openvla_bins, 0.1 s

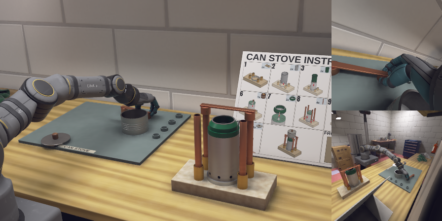R -65 10 1483, 6 70 71, 88 -38 30, 16, tips 12 26 104, 18 57 106, 3 53 105. Base. Camera 573, -5 -93 -36

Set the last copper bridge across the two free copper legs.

117 129 128 128 128 128 5 128 128 128 128 128 128 128 128 128 128 128 128
